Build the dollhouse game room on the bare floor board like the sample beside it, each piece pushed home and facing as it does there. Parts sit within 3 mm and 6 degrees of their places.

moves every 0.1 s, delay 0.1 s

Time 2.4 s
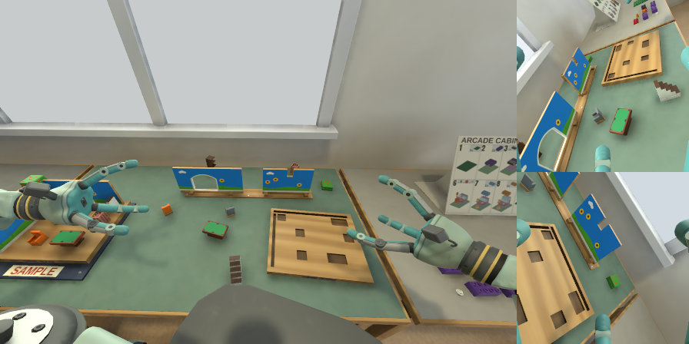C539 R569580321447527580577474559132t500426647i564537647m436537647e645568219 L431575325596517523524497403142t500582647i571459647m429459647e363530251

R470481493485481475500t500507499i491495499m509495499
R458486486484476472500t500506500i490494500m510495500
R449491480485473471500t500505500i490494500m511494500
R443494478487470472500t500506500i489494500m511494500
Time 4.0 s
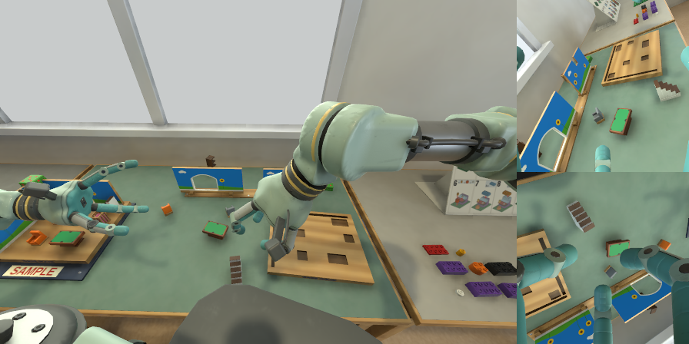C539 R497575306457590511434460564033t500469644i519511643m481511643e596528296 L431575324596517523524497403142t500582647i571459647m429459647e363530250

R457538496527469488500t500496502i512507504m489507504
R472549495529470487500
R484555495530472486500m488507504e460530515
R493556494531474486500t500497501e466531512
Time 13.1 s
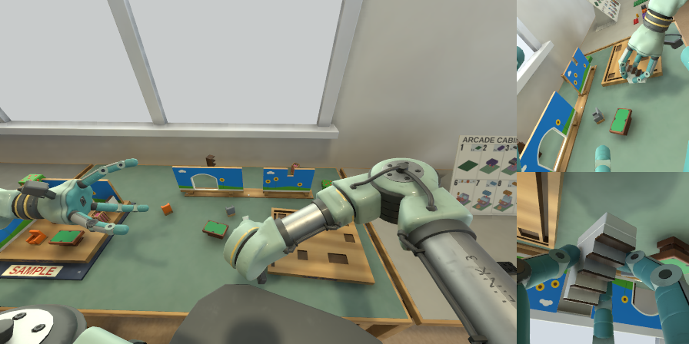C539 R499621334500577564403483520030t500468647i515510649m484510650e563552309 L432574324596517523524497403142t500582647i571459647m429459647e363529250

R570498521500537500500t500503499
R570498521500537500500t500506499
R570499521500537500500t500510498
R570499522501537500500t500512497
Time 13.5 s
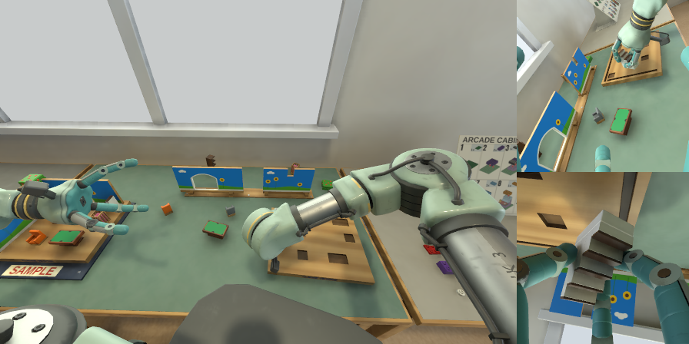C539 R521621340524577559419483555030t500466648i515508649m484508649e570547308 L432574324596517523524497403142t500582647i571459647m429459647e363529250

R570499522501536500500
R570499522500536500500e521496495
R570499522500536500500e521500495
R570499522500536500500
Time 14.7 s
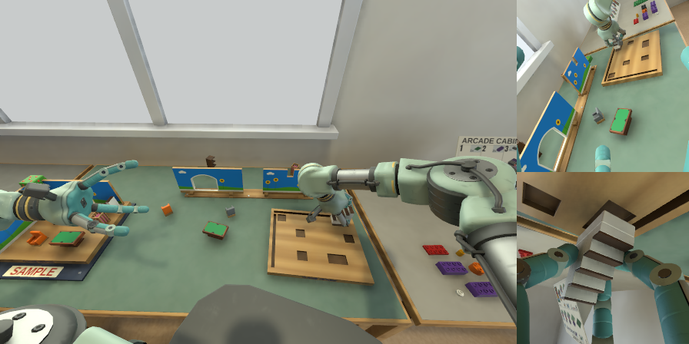C539 R577626357562577515497483598030t500467648i515508649m484509649e585548304 L431575324596517523524497403142t500582647i571459647m429459647e363530250

hold
hold
hold
R501501499499501500500
R501503500498501500500
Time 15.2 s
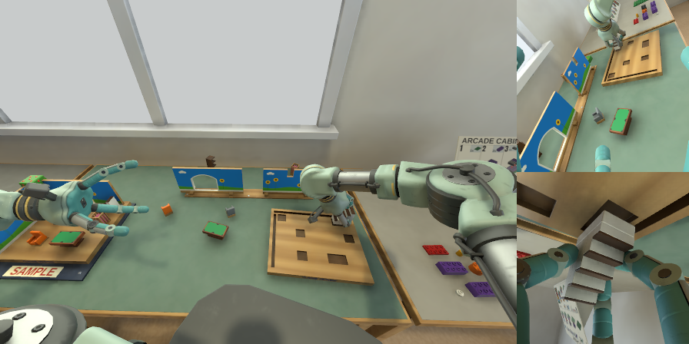C539 R578627357562577515497483598030t500467648i515508649m484509649e586550304 L431575324596517523524497403142t500582647i571459647m429459647e363530250

R501505501498502500500
R500505501
R500505500
R500505499
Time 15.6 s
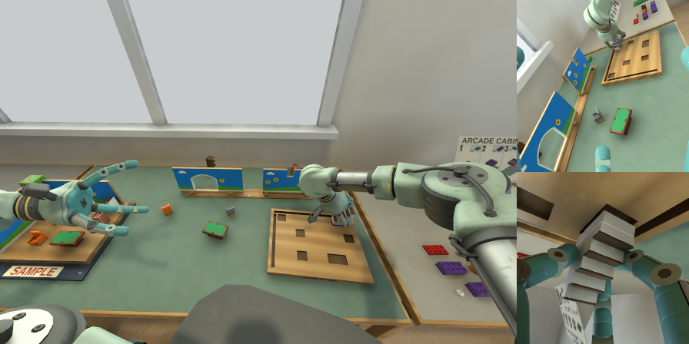C539 R578628358562577513499484599030t500467648i515508649m484509649e585551304 L431575324596517523524497403142t500582647i571459647m429459647e363530250

R501506498
R501507498
hold
R500503499
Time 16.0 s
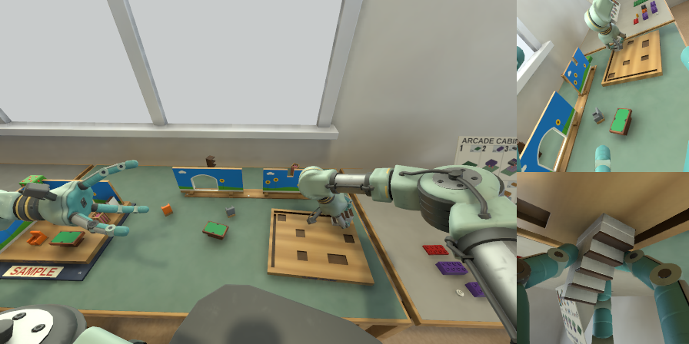C539 R578631358563577513499484599030t500467648i515509649m484509649e584553304 L431575324596517523524497403142t500582647i571459647m429459647e363530250

hold
hold
hold
Rt500492500i503502500m497502500
hold
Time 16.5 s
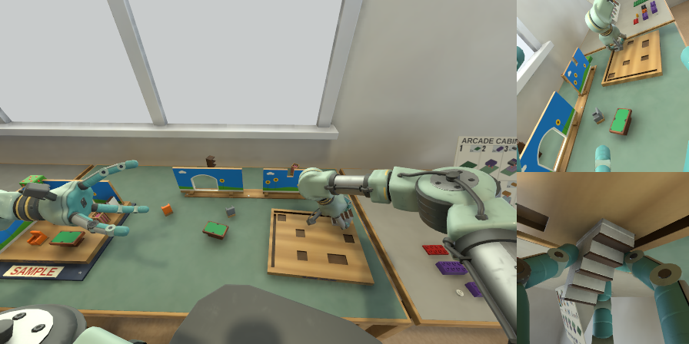C539 R578631358563577513499485599030t500467647i515509649m484509649e584554305 L431575324596517523524497403142t500582647i571459647m429459647e363530250

Rt500492500
Rt500494500i503501500m496502500
Rt500498500i503501500
Rt500500499i503501499m497502499
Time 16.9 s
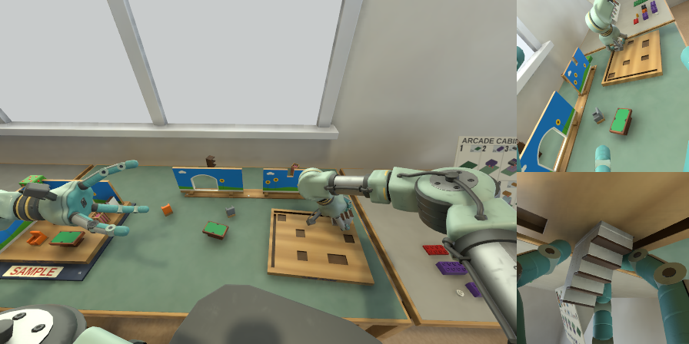C539 R578632358563577513499485599040t500458647i518511649m481511649e584554304 L431575324596517523524497403142t500582647i571459647m429459647e363530250

Rt500502499i503502499m497502499
Ri503502499m497502499
Ri503502499m497502499
Ri503502499
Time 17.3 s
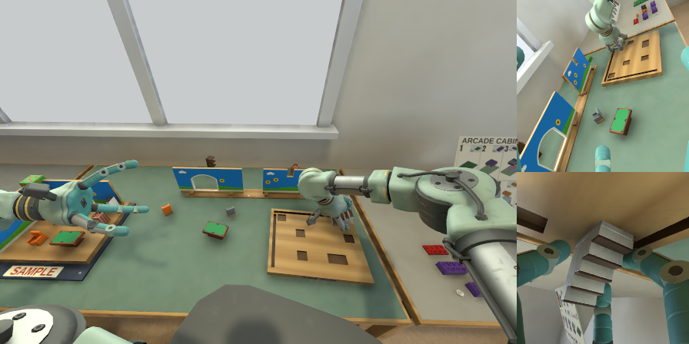C539 R578632358563577513499484599045t500459647i521512648m477513648e584554304 L431575324596517523524497403142t500582647i571459647m429459647e363530250

Ri503502499m499501499
hold
Rm500500499
hold
hold
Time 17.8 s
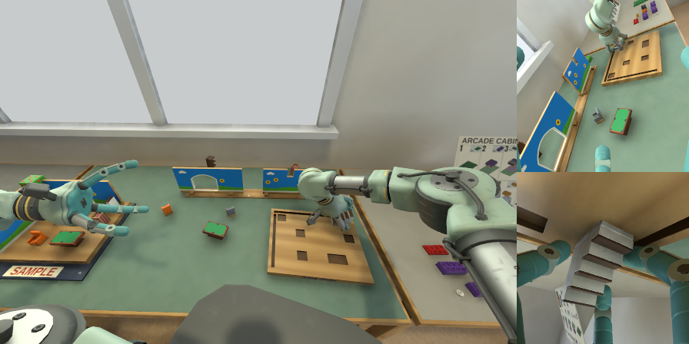C539 R578632358563577513499484599049t500459646i525514647m476514647e584554304 L431575324596517523524497403142t500582647i571459647m429459647e363530250

hold
R500497499
R497490500
R493480500
R487466501
R484455500501499500500
R492448495505497504500
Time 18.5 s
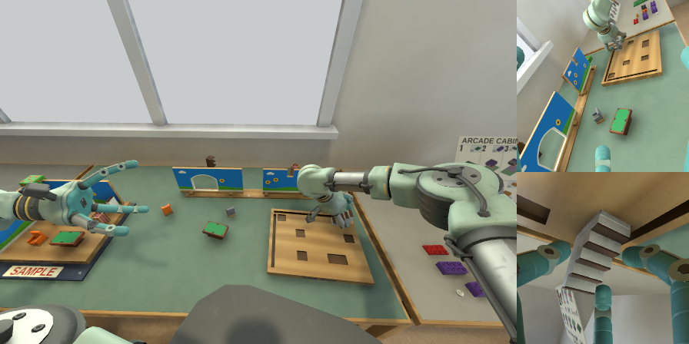C539 R576627358563577513499484599049t500459646i525514647m476514647e583551305 L431575324596517523524497403142t500582647i571459647m429459647e363530250

R506444490510496508500
R528447483514494512500
R545451477517493515500e584472452
R556456473518493517500e594485438
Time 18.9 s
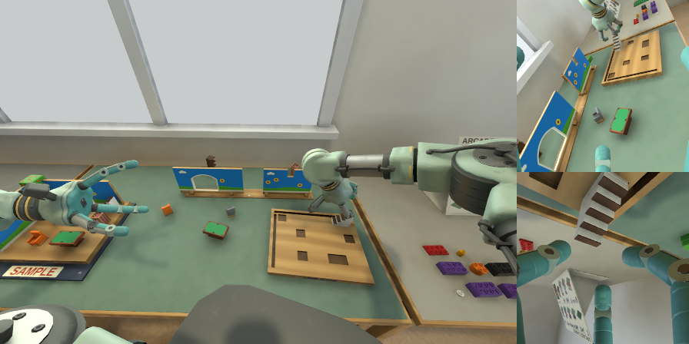C539 R576612357557579521497477597049t500459646i525515647m476514647e591538301 L432575324596517523524497403142t500582647i571459647m429459647e364530250

R560458472518493517500
R560460472517493517500
R558461473515493516500
R553465475513494515500
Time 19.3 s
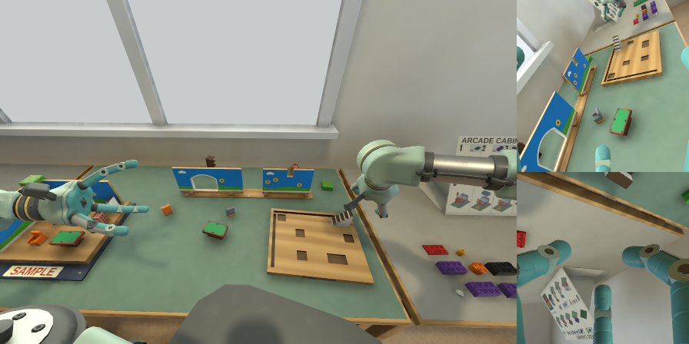C539 R592599350540582540495458591049t500459646i525515647m476514647e619534280 L431575324596517523524497403142t500582647i571459647m429459647e363530250

R547469478511495513500
R538475482508496509500
R530480486506497506500
R519487491
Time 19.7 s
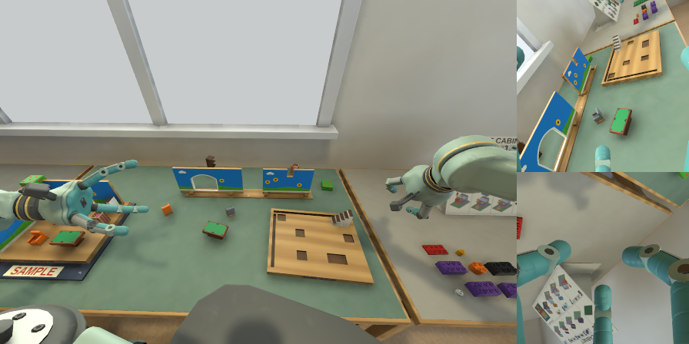C539 R607589343526581552497446584049t500459646i525515647m476514647e636537258 L431575324596517523524497403142t500582647i571459647m429459647e363530250

hold
R504497497
hold
hold
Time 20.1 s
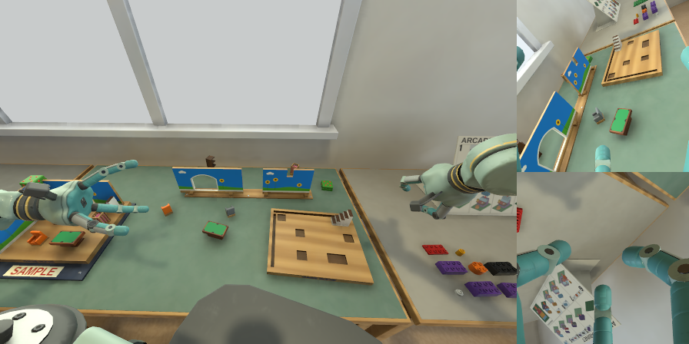C539 R611586342522580555497444583049t500459646i525515647m476514647e639538252 L431575324596517523524497403142t500582647i571459647m429459647e363530250

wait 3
L501499498501501500500
L504500497505503501500
L509501494510508502500
L515503492517513504500
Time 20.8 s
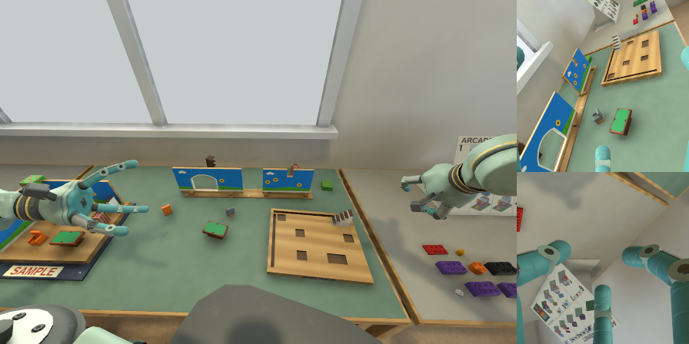C539 R611586341523580555497444583049t500459646i525515647m476514647e639538251 L431575324596517523523498403142t500582647i571459647m429459647e363530251

L520505489524518505500
L524507487531522506500e496524518
L527509485538527506500e496527522
L529511483544531506500e498530529
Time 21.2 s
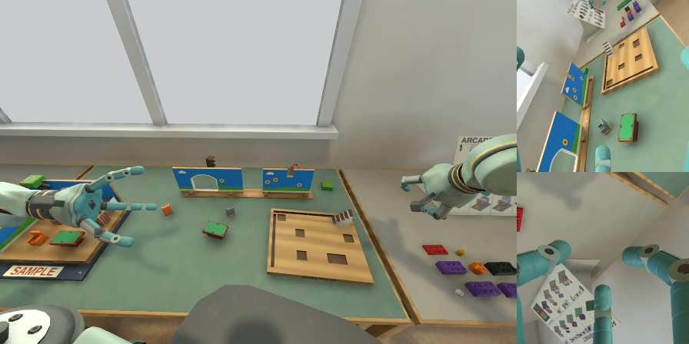C539 R611586341523580555497444583049t500459646i525515647m476514647e639538251 L436577321598518511507520402142t500582647i571459647m429459647e362534254

L530513483550535506500e500528534
L529516484555539505500e501528537
L528517487559542505500e504527542
L525518491562545503500e506526546
